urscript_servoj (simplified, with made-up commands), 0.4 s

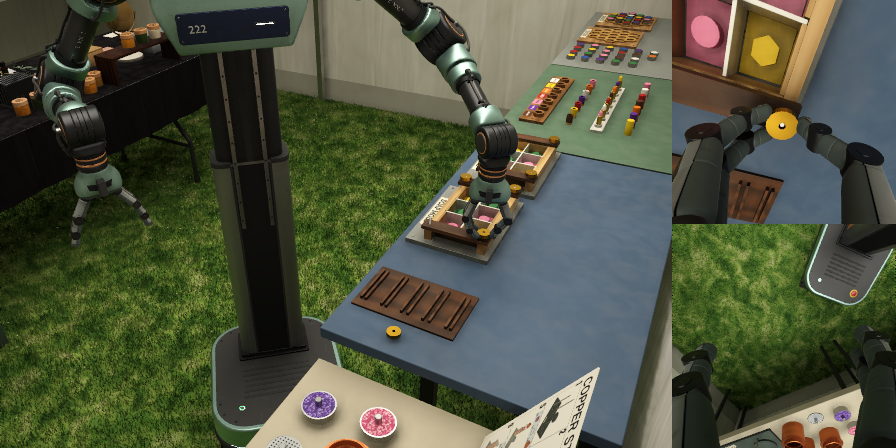R joints -28 33 132 29 -98 -91, 270 -309 192, 0 0 -100, -38 92 0, 126, tips 0 -75 146, 12 74 147, -12 74 147. L joints -21 49 86 51 -67 -120, 304 520 75, 0 -1 -100, 45 89 -1, 20, tips 0 19 145, 12 -19 146, -12 -17 146. Torso joints 931. Base. Camera 1405 -13 881, -83 13 -55, 18 98 -4
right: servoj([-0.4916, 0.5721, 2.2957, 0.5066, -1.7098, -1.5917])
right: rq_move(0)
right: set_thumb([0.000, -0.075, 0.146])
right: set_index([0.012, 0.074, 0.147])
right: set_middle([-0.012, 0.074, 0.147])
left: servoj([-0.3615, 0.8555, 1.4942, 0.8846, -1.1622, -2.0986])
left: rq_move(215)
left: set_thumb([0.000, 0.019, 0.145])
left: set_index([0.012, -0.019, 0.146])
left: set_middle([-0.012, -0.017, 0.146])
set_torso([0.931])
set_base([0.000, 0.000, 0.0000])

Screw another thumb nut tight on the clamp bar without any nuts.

right: servoj([-0.4908, 0.5702, 2.2960, 0.5053, -1.7115, -1.5926])
left: servoj([-0.3555, 0.8470, 1.4934, 0.8707, -1.1682, -2.8832])
left: rq_move(209)
left: set_thumb([0.000, 0.021, 0.145])
left: set_index([0.012, -0.021, 0.146])
left: set_middle([-0.012, -0.020, 0.146])
set_base([0.000, 0.000, 0.0001])
